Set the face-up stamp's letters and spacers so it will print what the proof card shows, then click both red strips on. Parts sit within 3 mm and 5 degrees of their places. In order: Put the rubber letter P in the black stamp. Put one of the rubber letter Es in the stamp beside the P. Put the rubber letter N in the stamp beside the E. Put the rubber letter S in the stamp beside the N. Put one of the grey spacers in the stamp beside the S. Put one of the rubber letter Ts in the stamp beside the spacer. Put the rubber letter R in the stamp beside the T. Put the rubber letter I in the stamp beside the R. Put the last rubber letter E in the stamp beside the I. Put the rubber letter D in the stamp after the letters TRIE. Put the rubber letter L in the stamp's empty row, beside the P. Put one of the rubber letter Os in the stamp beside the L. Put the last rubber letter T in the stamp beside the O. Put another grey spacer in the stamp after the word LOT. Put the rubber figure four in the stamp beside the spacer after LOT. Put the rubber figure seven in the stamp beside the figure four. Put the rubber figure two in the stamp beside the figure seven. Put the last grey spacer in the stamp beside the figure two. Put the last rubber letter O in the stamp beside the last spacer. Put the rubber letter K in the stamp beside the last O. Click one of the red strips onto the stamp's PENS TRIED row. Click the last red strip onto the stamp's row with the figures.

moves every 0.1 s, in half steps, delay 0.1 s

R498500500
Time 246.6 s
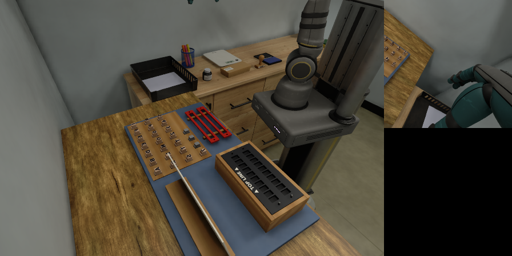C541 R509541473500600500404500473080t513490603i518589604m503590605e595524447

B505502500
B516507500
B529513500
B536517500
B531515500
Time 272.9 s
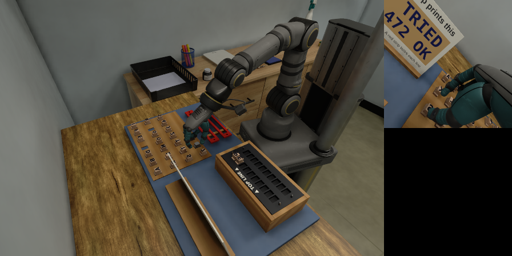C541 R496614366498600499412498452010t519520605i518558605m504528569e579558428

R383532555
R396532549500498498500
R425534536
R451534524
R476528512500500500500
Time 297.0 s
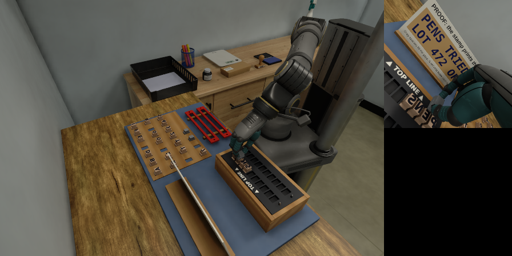C541 R533605344490599507413495451001t517526604i518551605m504528569e588557428

R528528471503498508500
R511528490
R502522498500500502500
hold
hold
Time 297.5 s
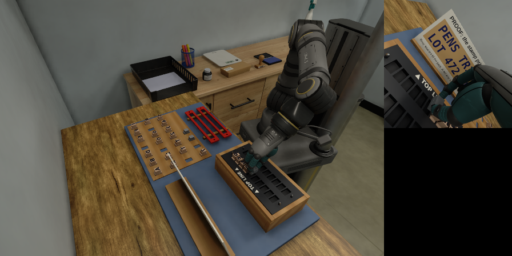C541 R538610339486599509414492450001t517526604i518551605m504528569e586557426

hold
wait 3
R499502504500506502500
R497504505499512506500
R497508505499514506500
R497508505
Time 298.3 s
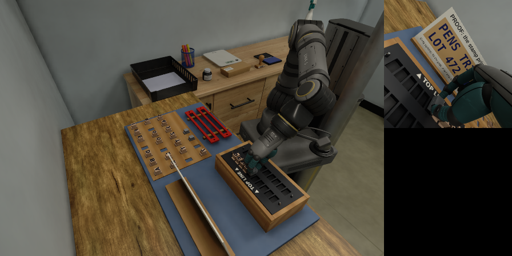C541 R538611339485598509412491453001t517526604i518551605m504528569e586557425

R498508502
R498508502
hold
R500504500500500498500
R498502502495500493500
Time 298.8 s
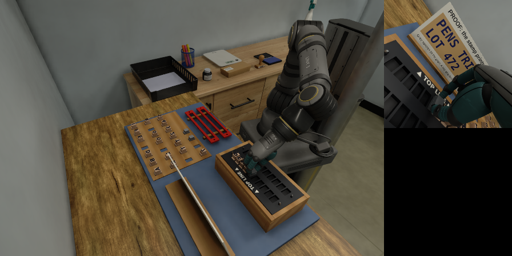C541 R538612339484598509411489456001t517526604i518551605m504528569e586557425

R496504503490500485500
R493506505486500478500
R491508505484500476500
R493508505
hold
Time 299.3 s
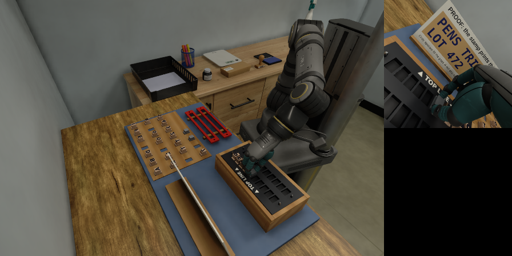C541 R537614339495600502410496456001t517526604i518551605m504528569e587557427

hold
hold
R498498500500500498500
hold
hold
